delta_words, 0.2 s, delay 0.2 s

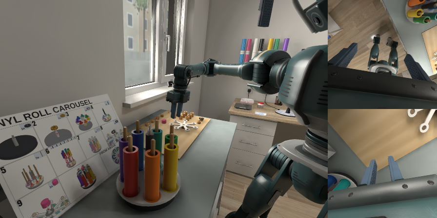R 67 265 788, -7 99 7, 75 0 67, 28. L 210 -77 311, 0 100 0, -32 0 95, 110. Base. Camera 426, 1 29 96, 100 -4 0

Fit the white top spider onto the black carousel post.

R right 32 down 38 away 84 tipnear 2 cw 14 tipright 1 L right 0 tipaway 0 B500500500
